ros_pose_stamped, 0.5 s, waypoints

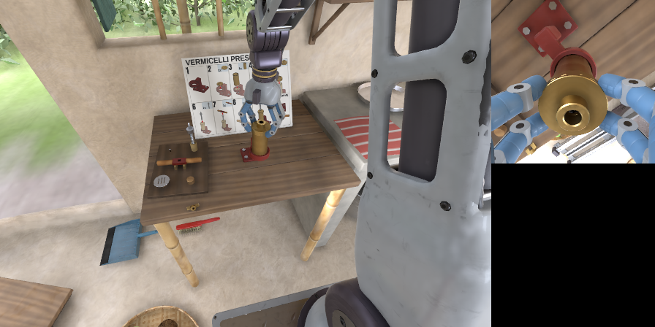R 810 17 184, 1 0 -100, -61 -79 0, 42, tips 18 -29 146, 18 29 146, -18 29 146, -18 -29 146. Camera 309 173 568, 68 -15 -72, -21 -98 0
pose: {position: {x: 0.8100, y: 0.0170, z: 0.1844}, orientation: {x: -0.946, y: 0.325, z: -0.004, w: 0.001}}
gripper: {position: 0.0424}
thumb: {thumb_x: 0.0184, thumb_y: -0.0293, thumb_z: 0.1462}
index: {index_x: 0.0184, index_y: 0.0291, index_z: 0.1459}
middle: {middle_x: -0.0184, middle_y: 0.0293, middle_z: 0.1459}
ring: {ring_x: -0.0184, ring_y: -0.0291, ring_z: 0.1463}

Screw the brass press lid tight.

pose: {position: {x: 0.8099, y: 0.0170, z: 0.1846}, orientation: {x: -0.946, y: 0.326, z: -0.005, w: 0.002}}
gripper: {position: 0.0570}
thumb: {thumb_x: 0.0187, thumb_y: -0.0365, thumb_z: 0.1465}
index: {index_x: 0.0184, index_y: 0.0365, index_z: 0.1461}
middle: {middle_x: -0.0184, middle_y: 0.0372, middle_z: 0.1462}
ring: {ring_x: -0.0184, ring_y: -0.0366, ring_z: 0.1466}
